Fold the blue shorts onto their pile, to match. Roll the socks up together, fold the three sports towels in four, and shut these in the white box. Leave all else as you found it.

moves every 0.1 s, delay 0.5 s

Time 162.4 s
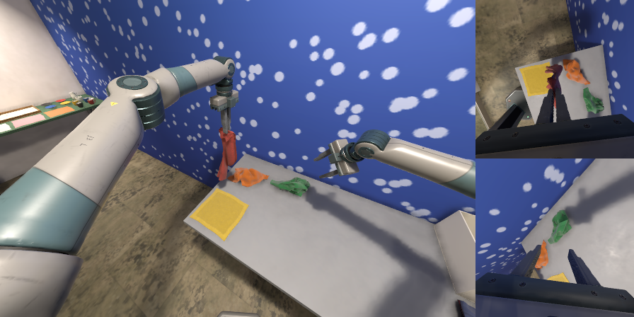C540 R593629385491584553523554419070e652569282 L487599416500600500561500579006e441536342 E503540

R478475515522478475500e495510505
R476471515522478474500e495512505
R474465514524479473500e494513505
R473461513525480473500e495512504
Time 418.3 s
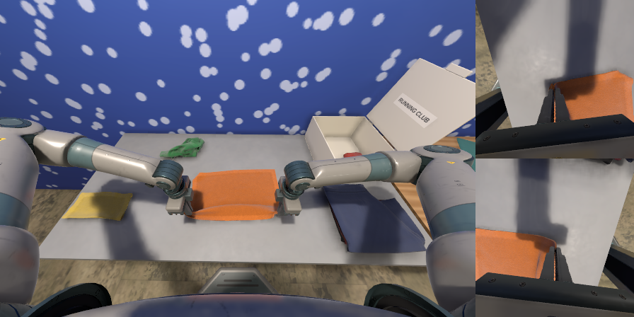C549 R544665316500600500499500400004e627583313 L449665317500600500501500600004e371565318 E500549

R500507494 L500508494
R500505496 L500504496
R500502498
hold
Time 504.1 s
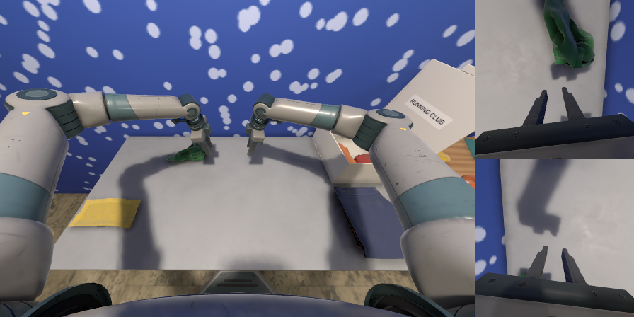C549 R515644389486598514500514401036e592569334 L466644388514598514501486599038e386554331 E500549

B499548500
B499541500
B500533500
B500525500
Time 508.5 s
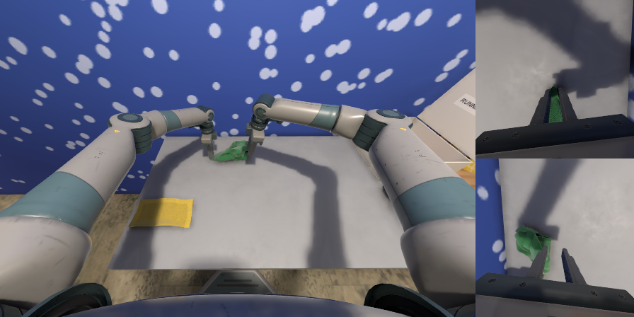C549 R515644389486598514500514401036e596570335 L462673405501600493500507600021e424576340 E500549

hold
L499504501501500500497
L499504501
L499504501
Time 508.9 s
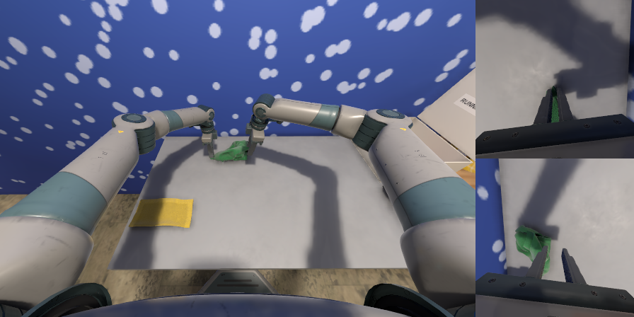C549 R515644389486598514500514401036e596570335 L462673406500600492500508600012e426576340 E500549

L499504501
L499504501
hold
hold
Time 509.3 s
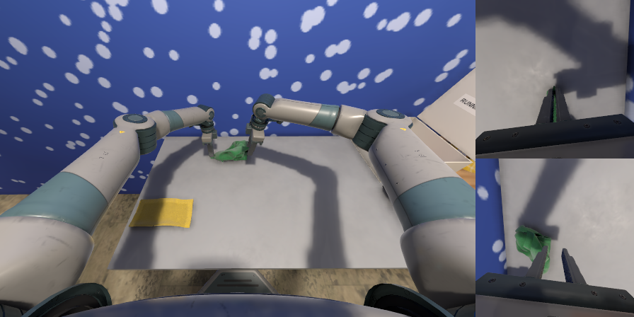C549 R515644389486598514500514401036e596570335 L462673407501600493499507600007e426576340 E500549

L499504499
hold
hold
hold
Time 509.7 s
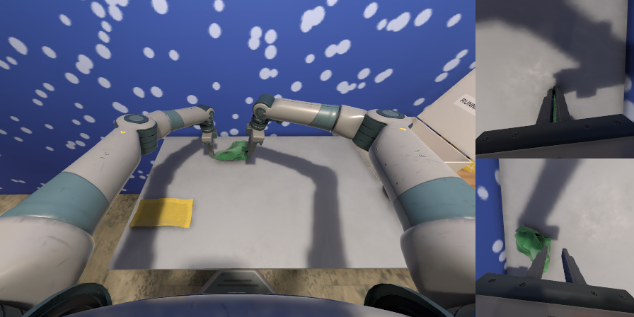C549 R515644389486598514500514401036e596570335 L462673408501600493500507600007e427577340 E500549

R503498497500500502500 L499499498
R506496495499500504504 L500494497502500501500
R509495492499500506500 L501488496
R510493491499499507500 L502481495503499501490
R511493489499499508500 L502477495503500500500
R513493488498499508504 L503475494503500500500
R514493487498499509500 L503474495503500499500
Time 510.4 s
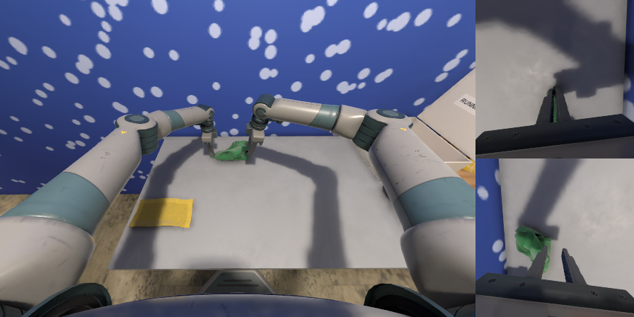C549 R515644388485598514499514401039e598570334 L462672408501600493500507600006e426576340 E500549

R515492488498499509500 L504473494e490483500
R515492487497499510500 L503472494502500500500e491481500
R515491487497499511504 L504472493501500500500e494481500
R517491486497499511500 L503472493
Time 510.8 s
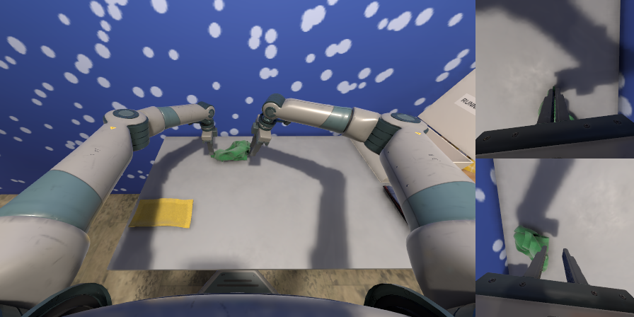C549 R519642385476596512499512401044e607571329 L463666406499600497499503600004e420570339 E500549

R517490486498499511500 L504471493
R517491485498499511500 L505469492
R516491486498499511504 L505467492
R516490486498499510500 L505465492
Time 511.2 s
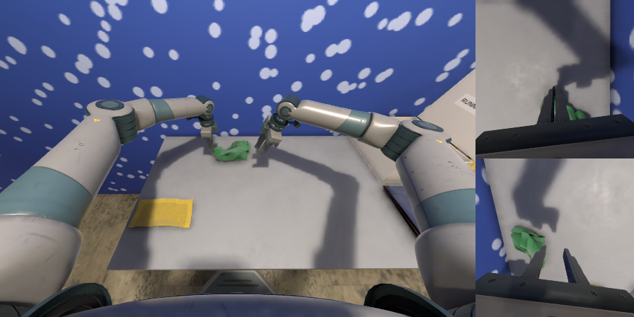C549 R524639381465593509499509400048e618573323 L464657405500600500499500600004e414562339 E500549

R515490486498499510500e512505488 L506464492e500479500
R515490487498499510500e518504481 L507463491
R515492487498499510504 L507462491
R515492488498499510500 L507461490
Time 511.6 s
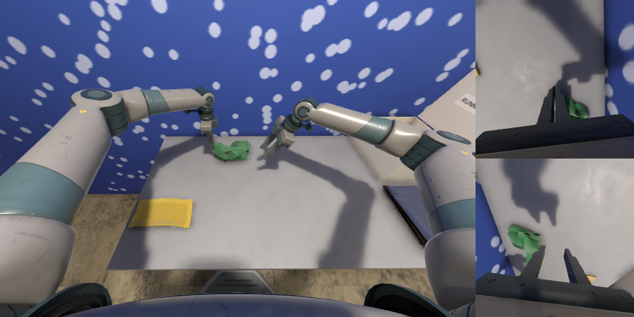C549 R530636376453588506499507400052e628575315 L466646403500600500499500600004e412556339 E500549

R513492488498499509500 L507460490
R512492490498499508500 L505460490
R510493491498499507504 L505460490
R508494492499500506500 L505459490e502476497
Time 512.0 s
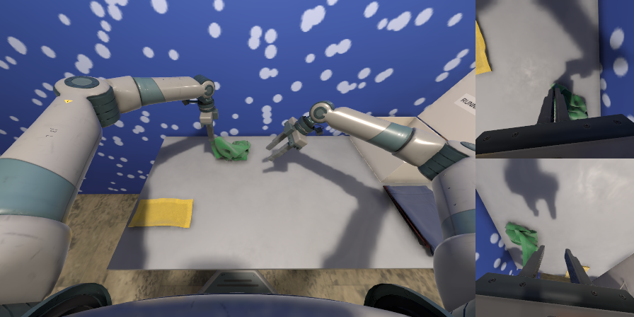C549 R536633372442581503500504400056e635577307 L468634400500600500499500600004e410548339 E500549

R507495493499500505500 L505459489
R504496494 L504459490
L503460489
L501461489
